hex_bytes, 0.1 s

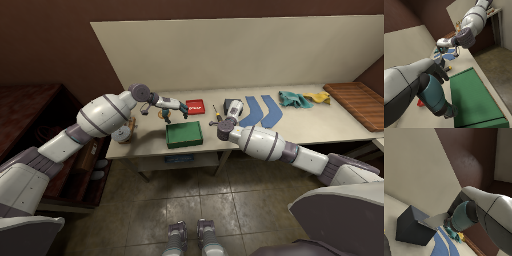R 298 593 585, 53 62 59, 25 -77 59, 0, tips 22 52 152, 25 68 154, 9 55 79. L -89 577 487, 16 99 1, -94 16 -29, 80, tips 22 -8 153, 30 -108 155, 6 -109 154. Base. Camera 733, 0 81 59, 100 0 0

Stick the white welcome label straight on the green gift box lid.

8197B57227D38397FAFFF800800800800800800800800800800800800800800800528800800800800800800800800800800800800
